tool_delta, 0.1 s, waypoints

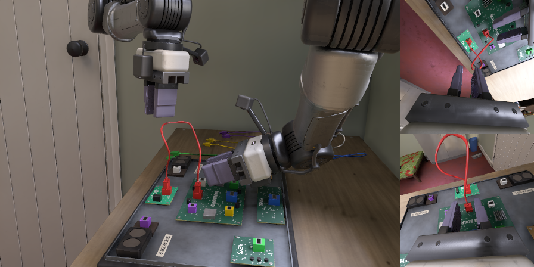R 27 259 660, -90 38 20, 22 0 97, 30. L -71 147 675, -6 100 -5, 61 0 -80, 21. Base. Camera 344, 0 27 96, 100 -1 0

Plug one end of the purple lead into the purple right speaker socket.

R507493489487499506500 L529489477500498501500 B500500500
